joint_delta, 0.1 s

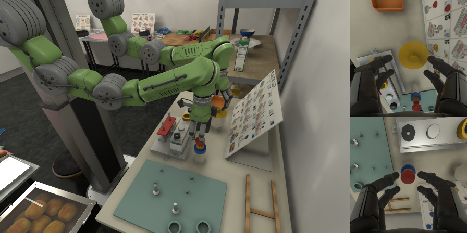R joints -16 20 38 52 126 140 56, 582 -51 163, 0 0 -100, 6 100 0, 38, tips 19 -27 146, 18 27 146, -18 28 147, -18 -28 147. L joints -3 13 56 34 134 128 -58, 600 173 161, 1 0 -100, 97 -25 1, 74, tips 19 48 146, 18 -42 146, -18 -42 146, -18 44 146. Torso joints 783. Camera 682 -530 633, -31 72 -62, 93 35 -5

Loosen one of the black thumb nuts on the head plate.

R495480606471386640502490t500502500i500496499m500496499r500504499 L493422612479477535244485t500493500i500512500m500512500r500488500
